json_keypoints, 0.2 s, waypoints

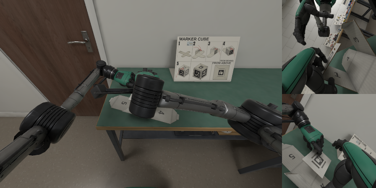R 458 -2 984, 34 -2 -94, 94 -4 34, 96, tips 15 -28 113, 21 122 114, 4 123 115, -13 123 111, -29 119 90. L 574 21 894, 3 -70 -72, 63 57 -52, 28, tips 16 -17 107, 16 -76 107, 6 -44 75, -10 -40 67, -21 -39 60. Base. Head 0 34. Camera 162 0 1259, 72 0 -69, 0 -100 0
{"right": {"points": [417.2, 0.1, 1096.5, 404.1, 0.1, 963.8, 512.8, -5.0, 1003.8], "thumb": [14.7, -28.4, 113.4], "index": [20.8, 121.7, 113.7], "middle": [3.9, 122.5, 115.2], "ring": [-12.6, 122.6, 111.2], "little": [-28.9, 118.7, 90.4]}, "left": {"points": [570.0, 104.6, 979.7, 589.2, 34.7, 881.0, 558.6, 7.3, 906.3], "thumb": [15.9, -16.8, 106.6], "index": [16.1, -76.2, 107.3], "middle": [6.3, -43.8, 74.6], "ring": [-9.9, -40.0, 66.5], "little": [-21.3, -39.4, 59.6]}, "base": [0.0, 0.0, 0.000], "head": [0.001, 0.592]}

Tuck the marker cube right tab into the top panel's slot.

{"right": {"points": [418.8, 0.7, 1072.8, 406.8, 1.2, 940.0, 514.9, -8.6, 980.9], "thumb": [15.1, -28.7, 113.2], "index": [20.8, 121.3, 113.7], "middle": [3.9, 122.7, 115.2]}, "left": {"points": [568.3, 105.6, 980.2, 587.6, 35.8, 881.5, 556.8, 8.2, 907.0], "thumb": [16.5, -17.5, 106.1], "index": [16.2, -77.0, 107.3], "middle": [6.3, -43.8, 74.7], "ring": [-9.8, -40.6, 66.1], "little": [-22.0, -38.6, 60.2]}, "base": [-0.2, 0.0, 0.000], "head": [0.003, 0.592]}
